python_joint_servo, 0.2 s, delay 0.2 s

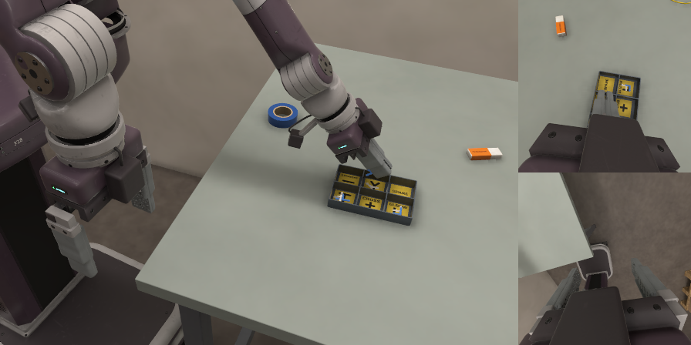R joints 0 24 -10 122 0 44 0, 412 -189 198, 0 0 -100, 0 -100 0, 94. L joints -2 26 64 50 -78 14 85, 625 219 54, 60 21 -77, 19 -97 -12, 3. Torso joints 680. Camera 719 -446 632, -32 66 -68, 89 45 1
right.servo_j([0.001, 0.423, -0.177, 2.131, 0.000, 0.765, -0.001])
right.gripper.move(0.094)
left.servo_j([-0.041, 0.454, 1.113, 0.871, -1.367, 0.246, 1.477])
left.gripper.move(0.003)
torso.move(0.680)

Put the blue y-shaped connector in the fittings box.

left.servo_j([-0.042, 0.473, 1.130, 0.838, -1.379, 0.246, 1.489])
left.gripper.move(0.000)
